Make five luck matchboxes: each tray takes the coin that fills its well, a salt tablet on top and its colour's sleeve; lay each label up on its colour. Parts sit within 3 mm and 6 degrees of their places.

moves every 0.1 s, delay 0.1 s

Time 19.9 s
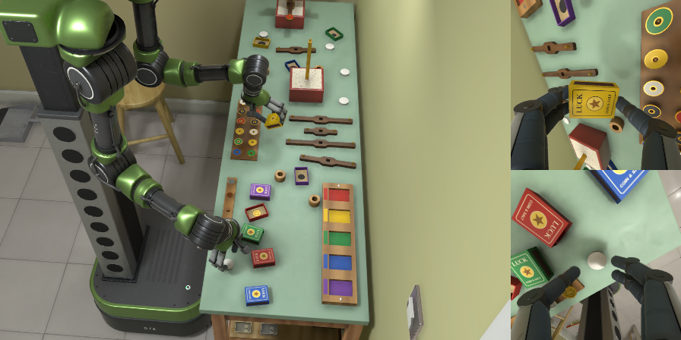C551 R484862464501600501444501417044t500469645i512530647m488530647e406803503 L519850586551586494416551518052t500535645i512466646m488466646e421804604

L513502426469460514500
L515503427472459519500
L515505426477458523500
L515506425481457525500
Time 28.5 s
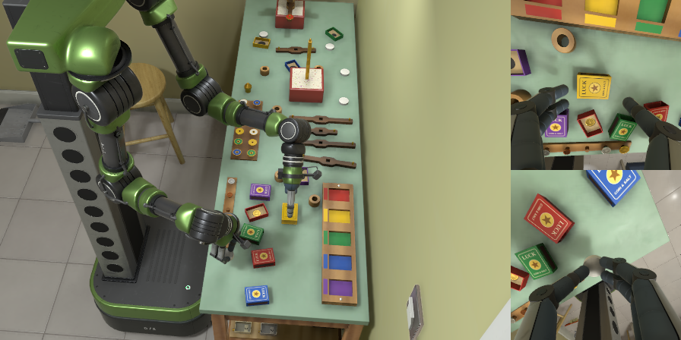C551 R484856464500600500444500417015t500482645i512514647m488514647e408820501 L531856510500600490493490401078t500548645i512453647m488453647e461813580

R506499499500505500500 L487496498501502500500t500493500i500507500m500507500
R514498497500510500500 L473492495502505500500t500488500i500512500m500512500
R524497494500518500500 L450492490503508499500t500488500i500512500m500512500
R530496492500522500500 L432496486504510499500t500488500i500512500m500512500
R530496492500522499500 L420501484504512499500t500496500i500503500m500503500
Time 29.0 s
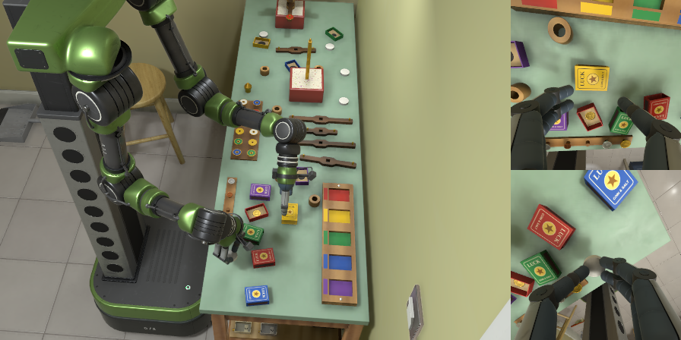C551 R488855463500600500435500424015t500482645i512514647m488514647e410820499 L522854508500600492488492401057t500537645i512463647m488464647e455815581

R524496494500518499500 L415507484505513500500t500496500i500503500m500503500
R515497496500512499500 L417513484505513500500t500497500i500503500m500503500
L422517486504512500500t500495500i500505500m500505500
L436519488503510500500i500505500m500505500
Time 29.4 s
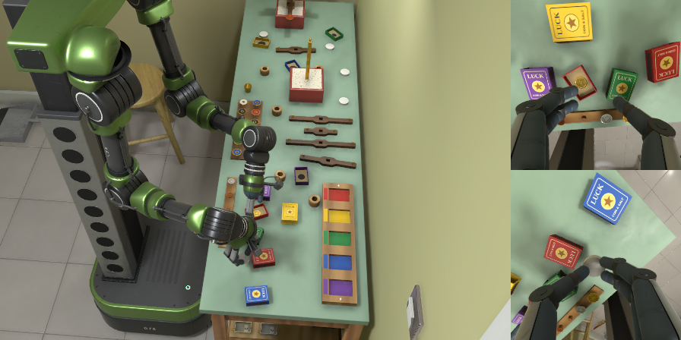C551 R496854461500600500422500438015t500482645i512514647m488514647e413821496 L496856502500600498474498403047t500532646i512468647m488468647e443818585

R501499501 L452518492502507500500i500502500m500502500
L471513496t500494499i500505499m500505499
Lt500498500i500502500m500502500
L494503500500501501500t500499500m500501500
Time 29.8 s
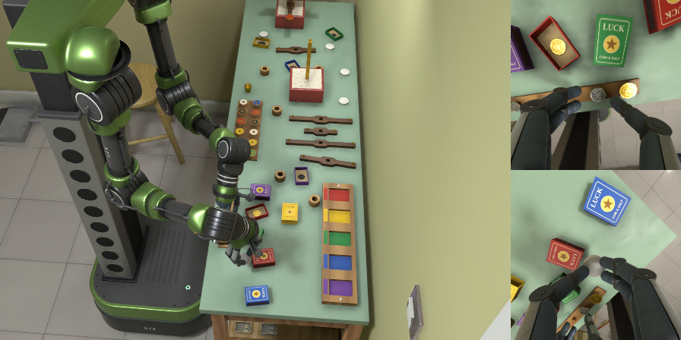C551 R496854461500600500421500439015t500482645i512514647m488514647e413821496 L481862500501600500467500406036t500526645i512473646m488473646e439819587

Lt500502500
hold
Lt500501500
L500500500t500496500i500504500m500504500
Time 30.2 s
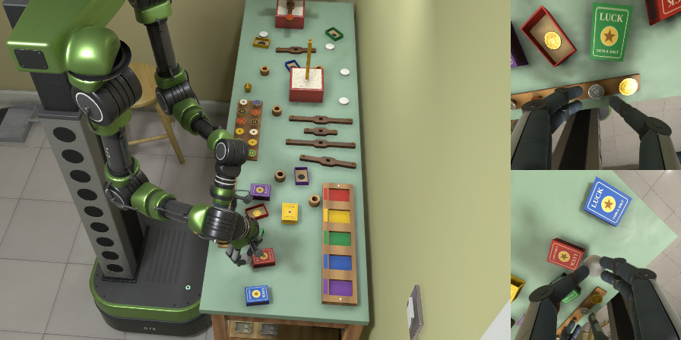C551 R496854461500600500421500439015t500482645i512514647m488514647e413821496 L481862500500600500467500406038t500528645i512473647m488473647e439819587

L500506500i500505500m500505500
L500512500t500495500i500505500
L499514500t500496500i500505500m500505500
L499512501t500496500i500505500m500505500
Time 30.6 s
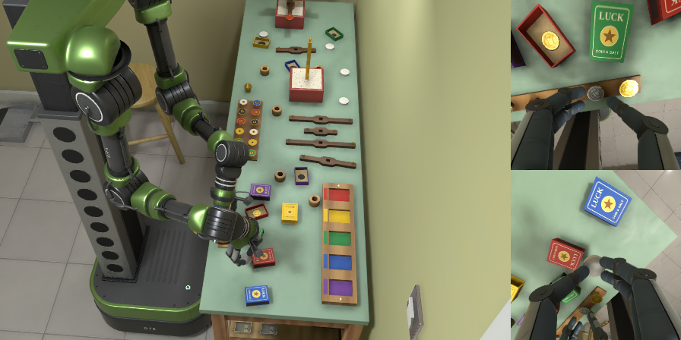C551 R496854461500600500421500439015t500482645i512514647m488514647e413821496 L481865499500600501467500406028t500523645i512478647m488478647e439819587

L499507501499499499500t500496500i500505500m500505500
L499504501t500496500i500505500m500505500
Lt500496500i500505500m500505500
Lt500496500i500505500m500505500
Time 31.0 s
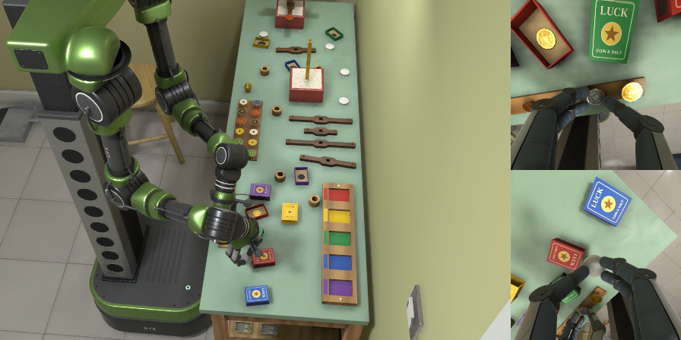C551 R496854461500600500421500439015t500482645i512514647m488514647e413821496 L481867499500600500467500405016t500518645i512484647m488484647e439819587

Lt500496500i500505500m500505500
Lt500496500i500505500m500505500
Lt500496500i500505500m500505500
Lt500496500i500505500m500505500
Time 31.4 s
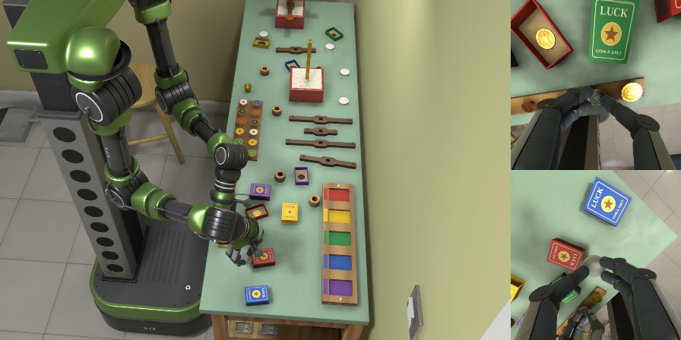C551 R496854461500600500421500439015t500482645i512514647m488514647e413821496 L481867499500600500467500405010t500515646i512488647m488488647e439819587

L499498501t500497499i500503499m500503499
L499493501t500494497i500506497m500505497
L500486501t500490495i500508496m500507496
L500479500
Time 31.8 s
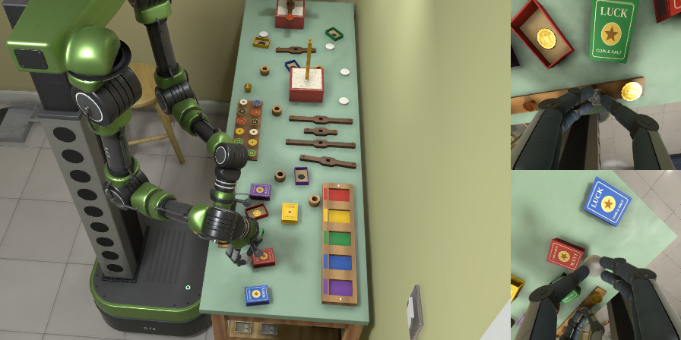C551 R496854461500600500421500439015t500482645i512514647m488514647e413821496 L481865499500600500467500405009t500515645i512488647m488488647e439819587

L500475500
L499475501
L499477501
L499484501
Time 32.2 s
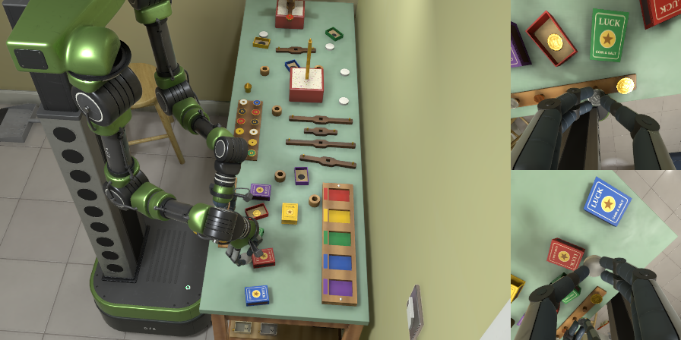C551 R496854461500600500421500439015t500482645i512514647m488514647e413821496 L481857499500600500467500405009t500515645i512488647m488488647e439819586

hold
hold
hold
hold
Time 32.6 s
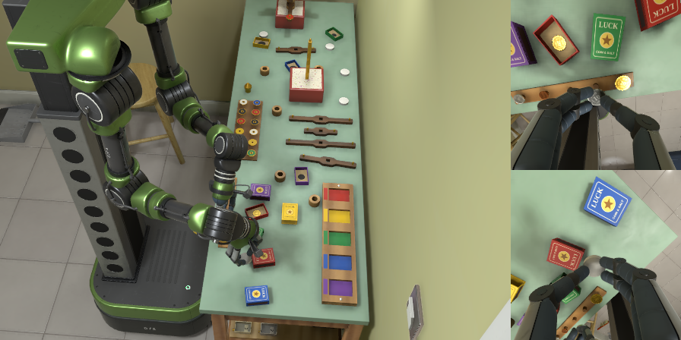C551 R496854461500600500421500439015t500482645i512514647m488514647e413821496 L481856499500600500467500405009t500515645i512488647m488488647e440819586

B500501500
L499499501 B500508500
B501522500
B501538500
B501551501
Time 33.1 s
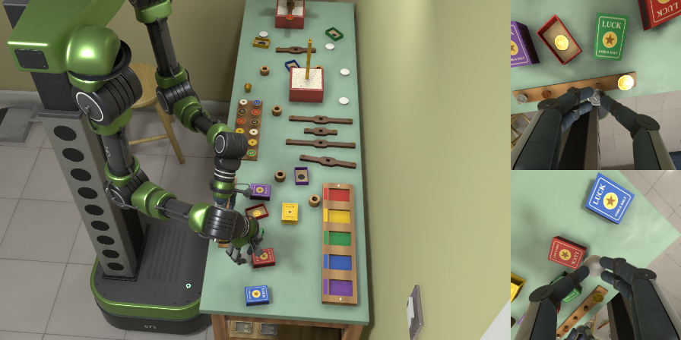C551 R497855465500600501421501439015t500482645i512514647m488514647e414821504 L482856504500600500467501405009t500515645i512488647m488488647e440819594

B501558501
B502558501
B502553500
B501543500
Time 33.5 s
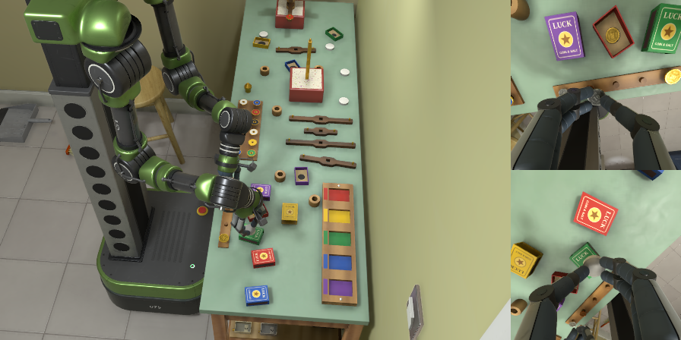C551 R500854491500600500421500438015t500482645i512514647m488514647e417821528 L485856530500600499468499405009t500515645i512488647m488488647e443819618

B501529500
B500512501
hold
hold
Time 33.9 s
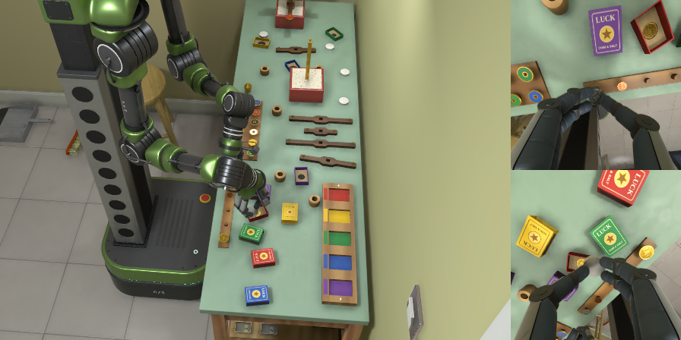C551 R501854502500600499421500438015t500482645i512514647m488514647e418821536 L486856540500600499468499405009t500515645i512488647m488488647e444819625

hold
hold
hold
hold
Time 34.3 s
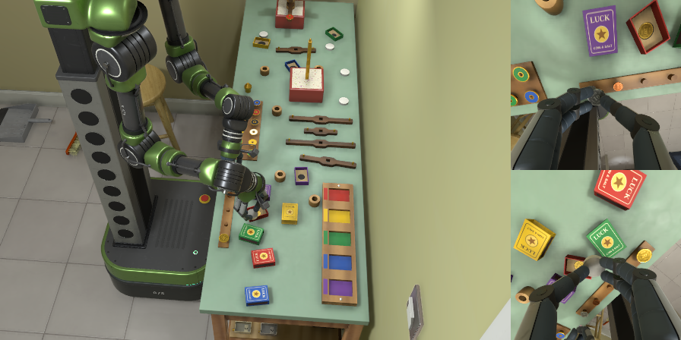C551 R501854500500600500421500438015t500482645i512514647m488514647e418821535 L486856538500600500468500405009t500515645i512488647m488488647e444819625

hold
hold
hold
hold
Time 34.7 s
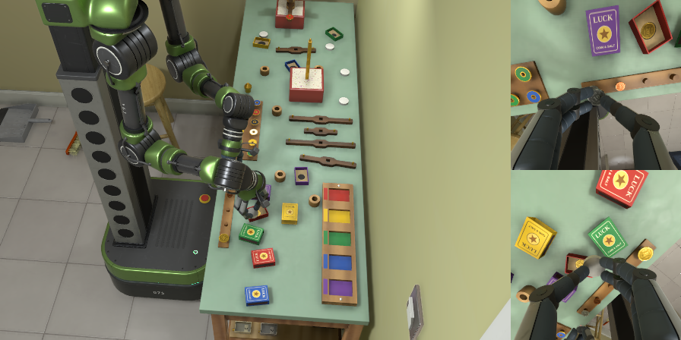C551 R501854500500600500421500438015t500482645i512514647m488514647e418821536 L486856539500600500468500405009t500515645i512488647m488488647e444819625

hold
R500500505500503500500 L504497514500497500500
R502501509500506500500 L509496528500493500500
R504504515500511500500 L516498549500488500500
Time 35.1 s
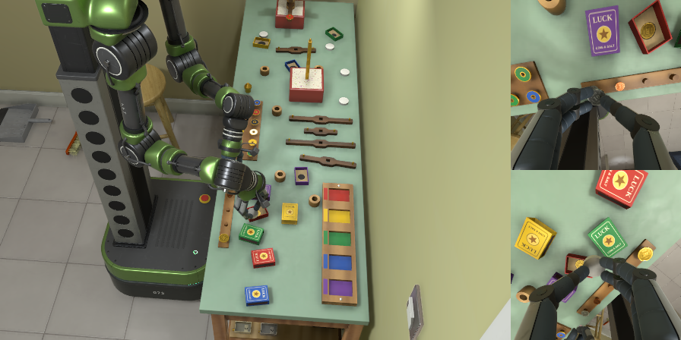C551 R501854501500600500420500439015t500482645i512514647m488514647e417821536 L486855540500600500469500405009t500515645i512488647m488488647e443819627

R506507519500515500500 L521501566500484500500
R506511522500517500500 L523504578500483500500
R506514522499517499500 L523506584500483500500
R505514519500515499500 L521505586500484500500
